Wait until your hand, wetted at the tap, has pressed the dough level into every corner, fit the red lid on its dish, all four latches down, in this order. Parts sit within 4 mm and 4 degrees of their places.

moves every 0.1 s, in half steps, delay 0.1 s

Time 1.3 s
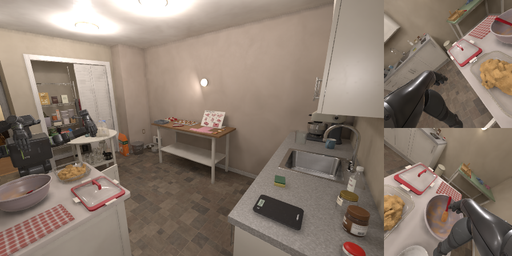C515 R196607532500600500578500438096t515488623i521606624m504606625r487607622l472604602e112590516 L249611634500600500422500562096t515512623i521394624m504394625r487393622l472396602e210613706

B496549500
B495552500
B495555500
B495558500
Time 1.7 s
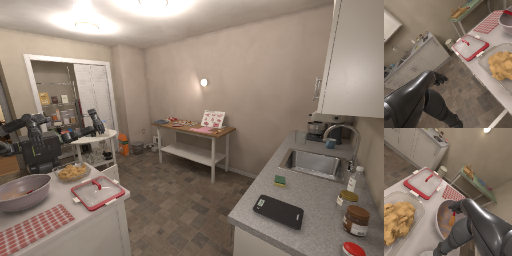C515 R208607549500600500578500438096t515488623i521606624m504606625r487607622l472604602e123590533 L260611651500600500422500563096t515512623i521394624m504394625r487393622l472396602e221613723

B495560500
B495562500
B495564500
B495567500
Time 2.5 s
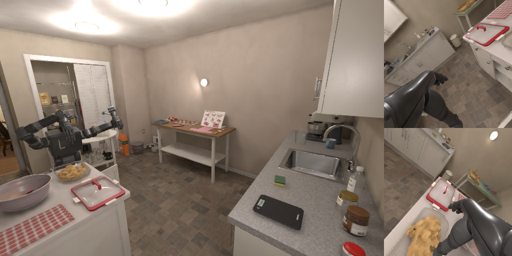C515 R237607593500600500578500438096t515488623i521606624m504606625r487607622l472604602e152590576 L290611694500600500422500562096t515512623i521394624m504394625r487393622l472396602e250613766

B494572500
B494572500
B494572500
B494572500
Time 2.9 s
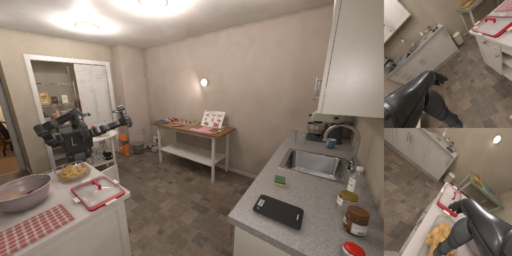C515 R253607617500600500578500438096t515488623i521606624m504606625r487607622l472604602e168590600 L306611719500600500422500563096t515512623i521394624m504394625r487393622l472396602e266613790

B494571500
B494571500
B494570500
B494568500
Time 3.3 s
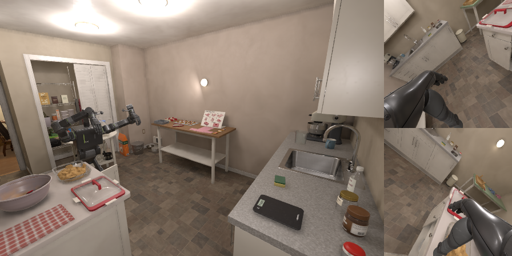C515 R270607641500600500578500437096t515488623i521606624m504606625r487607622l472604602e185590625 L323611743500600500422500563096t515512623i521394624m504394625r487393622l472396602e283613815

B494567500
B495566500
B495564500
B495562500
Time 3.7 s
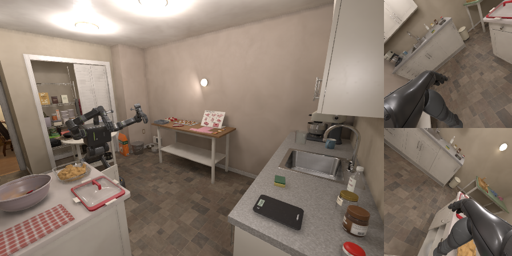C515 R285607665500600500578500438096t515488623i521606624m504606625r487607622l472604602e200590648 L338611767500600500422500563096t515512623i521394624m504394625r487393622l472396602e298613838

B495559500
B495558500
B495555500
B495552500
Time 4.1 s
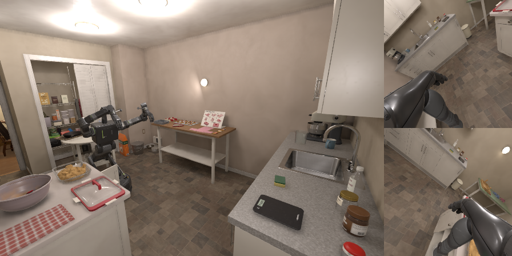C515 R299607685500600500578500437096t515488623i521606624m504606625r487607622l472604602e214590669 L352611787500600500422500563096t515512623i521394624m504394625r487393622l472396602e313613859

B496549500
B496547500
B496543500
B497540500
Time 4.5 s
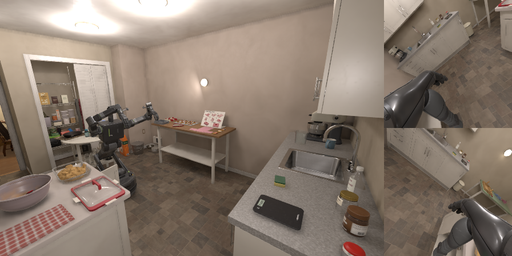C515 R311607703500600500578500438096t515488623i521606624m504606625r487607622l472604602e226590686 L364611804500600500422500563096t515512623i521394624m504394625r487393622l472396602e324613876

B497536500
B497532500
B497528500
B498524500
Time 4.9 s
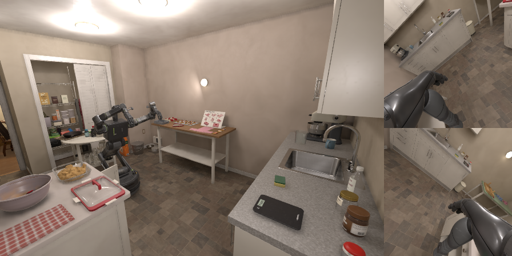C515 R320607715500600500578500437096t515488623i521606624m504606625r487607622l472604602e234590699 L372612817500600500422500563096t515512623i521394624m504394625r487393622l472396602e332613889

B499521500
B499517500
B499512500
B499508500
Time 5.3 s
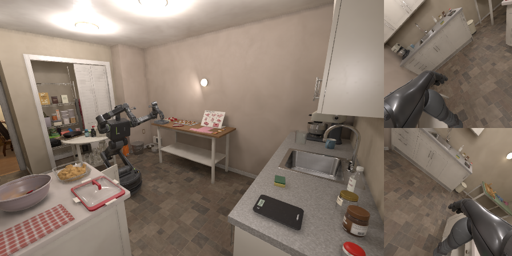C515 R324607723500600500578500437096t515488623i521606624m504606625r487607622l472604602e239590706 L377611824500600500422500563096t515512623i521394624m504394625r487393622l472396602e337613896

hold
B503503500
B509507500
B516513501
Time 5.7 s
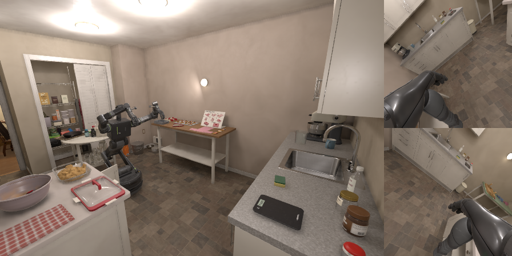C515 R325607724500600500578500438096t515488623i521606624m504606625r487607622l472604602e241590708 L378611826500600500422500563096t515512623i521394624m504394625r487393622l472396602e339613898

B524520501
B532526502
B539531502
B545535502
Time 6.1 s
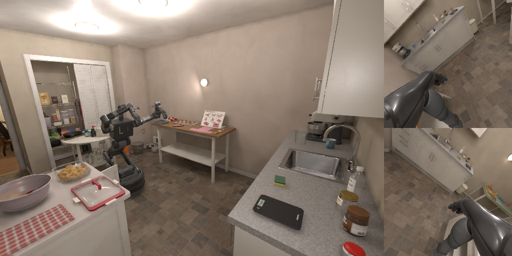C515 R337607725500600500578500438096t515488623i521606624m504606625r487607622l472604602e253590708 L390611827500600500422500562096t515512623i521394624m504394625r487393622l472396602e350613898

B550539502
B553542502
B556545503
B557545503
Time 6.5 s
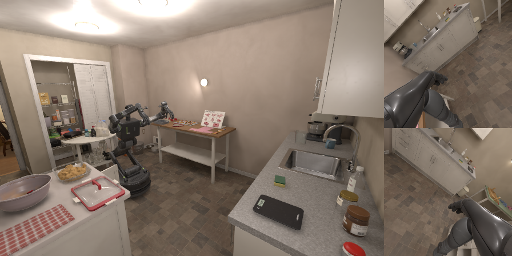C515 R363607725500600500579500438096t515488623i521606624m504606625r487607622l472604602e279590708 L415611827500600500421500562096t515512623i521394624m504394625r487393622l472396602e375613899

B556545503
B555544503
B553543502
B550539502
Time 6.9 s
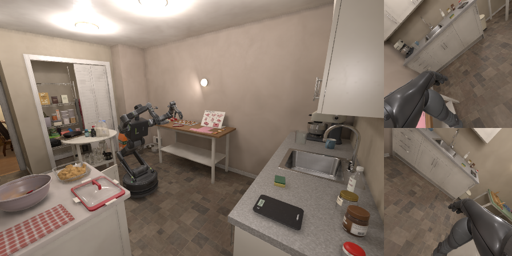C515 R394607726500600500579500439096t515488623i521606624m504606625r487607622l472604602e309590709 L445612829500600500421500561096t515512623i521394624m504394625r487393622l472396602e404613900

B545535502
B540532502
B532526502
B525520501
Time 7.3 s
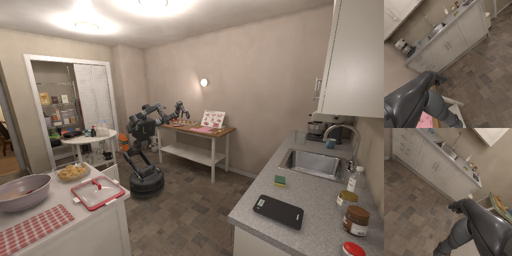C515 R419607727500600500580500439096t515488623i521606624m504606625r487607622l472604602e334590709 L470612830499600500421500561096t515512623i521394624m504394625r487393622l472396602e428613901

B517513501
B509507500
hold
B502500501
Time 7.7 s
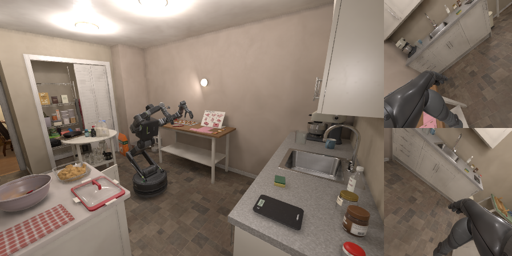C515 R429607728500600500580500440096t515488623i521606624m504606625r487607622l472604602e344590709 L479611831500600500420500560096t515512623i521394624m504394625r487393622l472396602e437613902

L497498501 B506499501
B510499502
B513499502
B516499503
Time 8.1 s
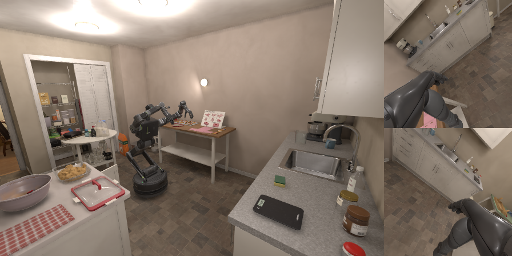C515 R430606727500600500580500440096t515488623i521606624m504606625r487607622l472604602e346590708 L480611830500600500420500560096t515512623i521394624m504394625r487393622l472396602e439613900

B519499503
B521498504
B524498505
B528498505
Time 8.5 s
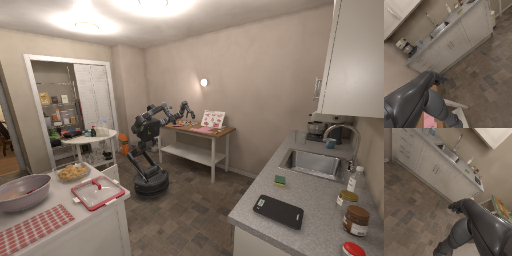C515 R437607723500600500580500441096t515488623i521606624m504606625r487607622l472604602e353590703 L486611826500600500420500560096t515512623i521394624m504394625r487393622l472396602e444613897

B531498506
B534497506
B537497507
B539497507
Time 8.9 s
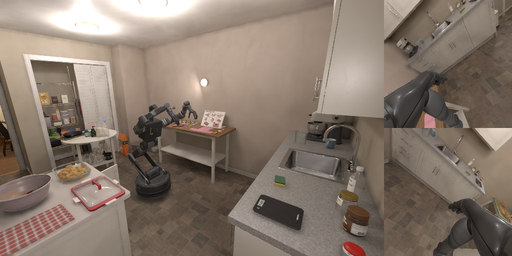C515 R448607716500600500581500442096t515488623i521606624m504606625r487607622l472604602e364590695 L495612821500600500419500558096t515512623i521394624m504394625r487393622l472396602e452613890

B542497508
B544497508
B547497508
B549496509
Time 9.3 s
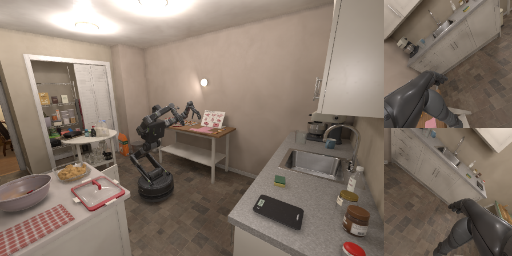C515 R463607708500600500583500444096t515488623i521606624m504606625r487607622l472604602e380590685 L508611813500600500417500556096t515512623i521394624m504394625r487393622l472396602e463613882

B551496510
B554496510
B556496510
B558496510
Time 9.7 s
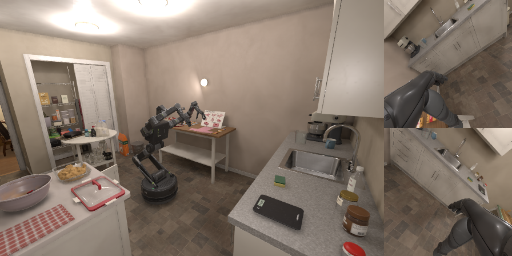C515 R482607698500600500584500446096t515488623i521606624m504606625r487607622l472604602e399590673 L524611804500600500416500554096t515512623i521394624m504394625r487393622l472396602e477613872

B560496511
B562496511
B564495512
B564495512
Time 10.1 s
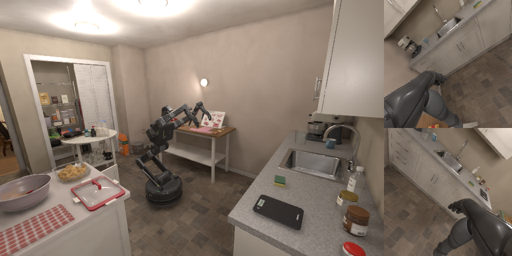C515 R504607687500600500586500449096t515488623i521606624m504606625r487607622l472604602e422590659 L543611794500600500414500552096t515512623i521394624m504394625r487393622l472396602e494613860

B566495512
B567496512
B568495513
B570495513
